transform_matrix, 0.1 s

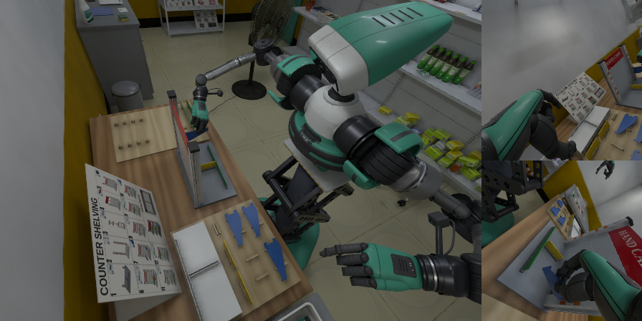R 368 -401 871, 37 4 -93, 7 99 8, 0, tips 16 40 124, 24 53 125, 7 54 125, -10 43 56, -22 42 51. L 306 347 1099, 34 -41 -85, -74 44 -50, 47, tips 15 -5 123, 15 -89 124, 6 -44 74, -10 -40 66, -22 -39 60. Base. Camera 605 370 1582, -36 -56 -75, -89 45 9
right matrix: -0.926 0.071 0.371 0.368 0.094 0.995 0.045 -0.401 -0.365 0.076 -0.928 0.871; gripper: 0.000; thumb: 0.016 0.040 0.124; index: 0.024 0.053 0.125; middle: 0.007 0.054 0.125; ring: -0.010 0.043 0.056; little: -0.022 0.042 0.051
left matrix: -0.579 -0.743 0.337 0.306 -0.801 0.441 -0.406 0.347 0.153 -0.504 -0.850 1.099; gripper: 0.047; thumb: 0.015 -0.005 0.123; index: 0.015 -0.089 0.124; middle: 0.006 -0.044 0.074; ring: -0.010 -0.040 0.066; little: -0.022 -0.039 0.060
base: 0.000 0.000 0.000

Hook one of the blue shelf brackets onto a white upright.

right matrix: -0.926 0.072 0.371 0.368 0.094 0.995 0.044 -0.402 -0.365 0.076 -0.928 0.871; thumb: 0.016 0.039 0.124; index: 0.024 0.054 0.125; little: -0.021 0.042 0.051
left matrix: -0.579 -0.743 0.336 0.306 -0.801 0.440 -0.406 0.347 0.153 -0.504 -0.850 1.099; index: 0.014 -0.090 0.124; little: -0.021 -0.039 0.060
